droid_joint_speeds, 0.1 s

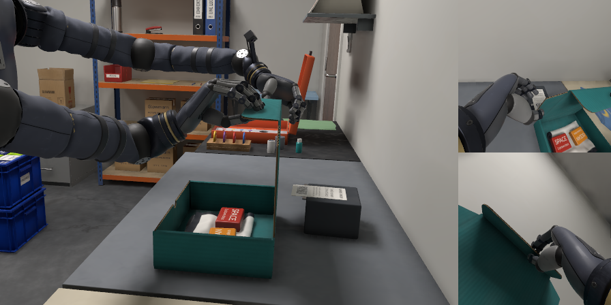R joints 67 25 -99 94 -56 -78 103, 657 -29 267, 99 0 -17, 16 20 97, 2, tips 17 39 123, 22 58 126, 6 55 125, -13 51 122, -27 50 109. L joints 69 47 -69 65 120 -40 13, 703 216 231, 0 -82 -58, -100 1 0, 35, tips 15 -22 125, 21 -72 125, 4 -72 125, -13 -73 122, -27 -75 109. Torso joints 719. Base. Camera 708 -820 386, -12 96 -24, 99 13 3

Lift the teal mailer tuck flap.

[-0.07, 0.09, 0.00, 0.32, -0.05, -0.15, -0.19, 0.78, -0.005, -0.069, 0.004, 0.001, 0.084, -0.004, 0.000, 0.085, 0.000, 0.005, 0.075, -0.001, 0.004, 0.082, 0.005, 0.00, 0.01, 0.00, 0.03, 0.00, 0.01, 0.01, 0.63, 0.000, 0.000, 0.000, 0.000, 0.000, 0.000, 0.000, 0.000, 0.000, 0.000, 0.000, 0.000, 0.000, 0.000, 0.000, 0.000, 0.000, 0.000, 0.00]
